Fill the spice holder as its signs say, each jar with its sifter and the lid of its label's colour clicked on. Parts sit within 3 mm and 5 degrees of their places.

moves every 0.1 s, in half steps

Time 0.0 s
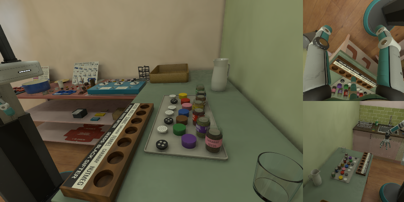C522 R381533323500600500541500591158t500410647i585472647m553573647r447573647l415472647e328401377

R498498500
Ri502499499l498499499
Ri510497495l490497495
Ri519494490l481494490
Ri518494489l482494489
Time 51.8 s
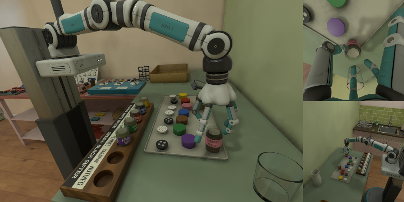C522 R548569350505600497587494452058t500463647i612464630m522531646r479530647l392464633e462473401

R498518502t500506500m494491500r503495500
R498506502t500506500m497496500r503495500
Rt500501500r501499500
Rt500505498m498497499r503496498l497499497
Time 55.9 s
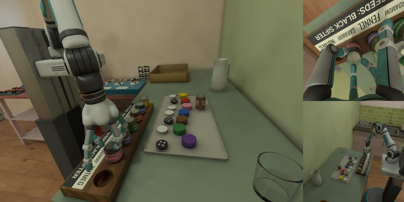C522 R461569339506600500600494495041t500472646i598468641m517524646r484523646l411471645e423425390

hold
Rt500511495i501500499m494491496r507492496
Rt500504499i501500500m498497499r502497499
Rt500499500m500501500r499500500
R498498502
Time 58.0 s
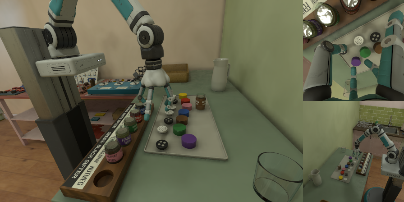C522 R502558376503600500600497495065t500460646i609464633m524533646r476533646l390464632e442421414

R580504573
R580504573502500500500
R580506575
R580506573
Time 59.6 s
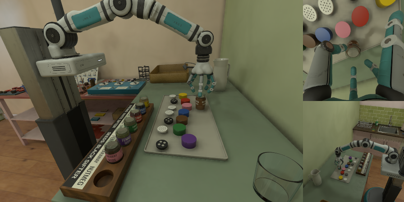C522 R563565430499600500600501495065t500460646i609465632m524533646r476533646l389464631e471458439

hold
R496498497
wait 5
R497496495
hold
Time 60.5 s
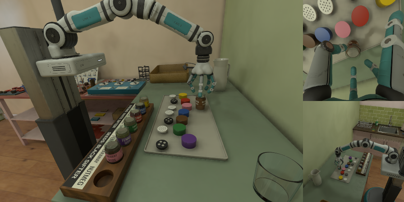C522 R563565430500600500600500495065t500460646i609465632m524533646r476533646l389464631e471458439

hold
hold
R498516498t500503500m499498500r502497500l498499498
R499532496t500506500m497495500r504495500
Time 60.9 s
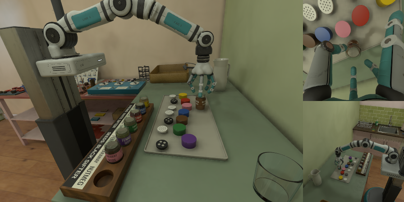C522 R563566430500600500600500495064t500461646i609465632m523533646r477532646l389464631e471459438

R497532495t500509500m495493500r505492500
R498518498t500509500m494491500r506492500
R498506500t500506498i502499498m497496499r504495498l501500500
Rt500515493i500499500m492489495r508488494l503501502
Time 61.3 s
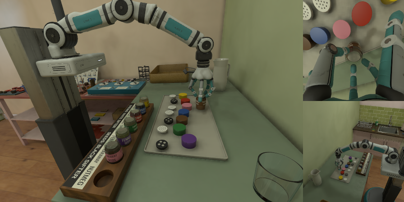C522 R563571430500600500600500495044t500470646i609465632m518525646r483524646l388464630e472462438

Rt500520489i497501503m489485491r511485491l505502505
Rt500522488i495502504m488483490r512483490l505502504
Rt500523487i494502505m487482489r513483490l505501504
R496494497t500523487i494502504m487481489l505501504
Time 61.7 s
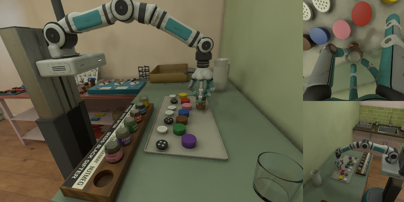C522 R563571430500600500600500495040t500473644i605466636m517524645r484523645l396466637e472463438

R494482497i494502504l505502504
R493468493l503501502
R483450481i494502504
R467438467i494502503
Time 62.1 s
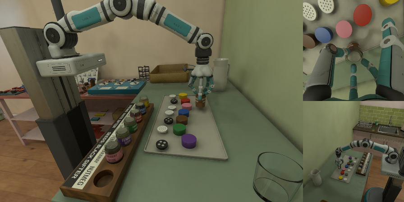C522 R561566428500600500600500495040t500473644i598468641m517524645r484523645l402468641e470457437

R449440448
R435452433i497501502
R429464424i496501502
R427474422
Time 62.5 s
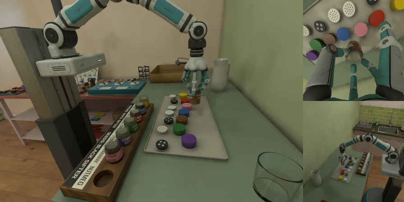C522 R549555415500600500600500495040t500473644i593470644m517524645r484523645l403469642e462440431

R425480422i498501501
R425480422i498501500
R425480422
R425482422
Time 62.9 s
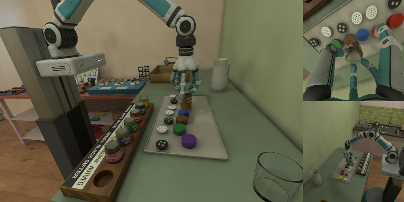C522 R533551398500600500600500495040t500473644i589471645m517524645r484523645l403469642e453429424

R425482422
R425480424
R425480424
R425480422
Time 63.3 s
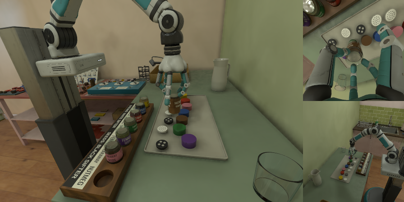C522 R517548382500600500600500495040t500473644i589471645m517524645r484523645l403469642e444422417

R425482422
R425482424
R425482424
R425482424
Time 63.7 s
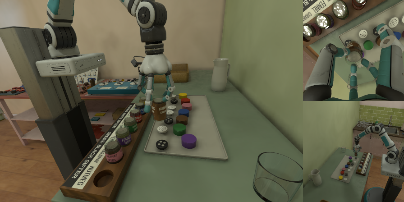C522 R500544365500600500600500495040t500473644i589471645m517524645r484523645l403469642e435418411

R427480422
R425480424
R425480424
R425482424
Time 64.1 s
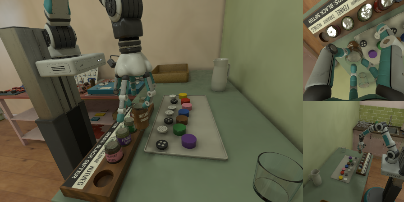C522 R484541348500600500600500495040t500473644i589471645m517524645r484523645l403469642e427415405

R425482424
R427486424
R426498426
R430518429t500522488m488480488
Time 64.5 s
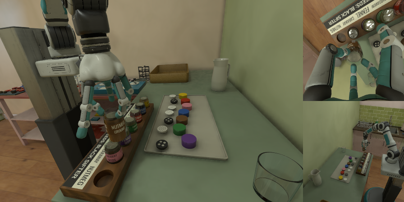C522 R468539331500600501600500495040t500473644i589471645m517524645r484523645l403469642e420416398

R440548440
R454572455
R471578475
R485568490
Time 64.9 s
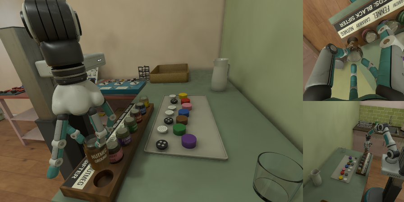C522 R458552321500600501600500495040t500473644i589471645m518523645r485523645l403469642e419424388

R494548499
R498528502
R497510504
hold
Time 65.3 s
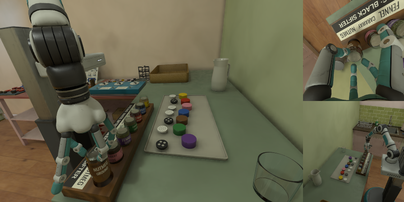C522 R458560320500600500600500495040t500473644i589471645m518523645r485523645l403469642e421428385

hold
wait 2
Rm486481488
hold
R499498506
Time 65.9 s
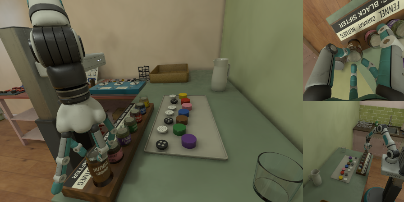C522 R458560320500600500600500495040t500473644i589471645m518524645r484522645l403468642e421428385

hold
hold
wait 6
R496502501
R494508501
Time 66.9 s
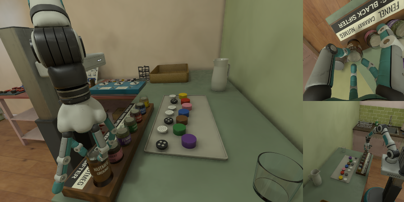C522 R458561321500600500600500495040t500473644i589471645m518524645r484522645l403468642e421428385

R496514501
R498518502
R498524502
R497528504
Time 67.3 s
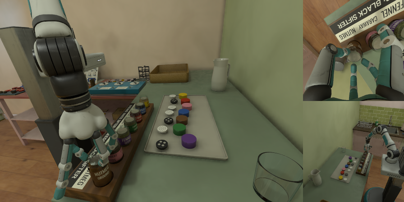C522 R457565320500600500600500495040t500473644i589471645m518524645r484522645l403468642e422431383

R498522502
R498514502
hold
hold
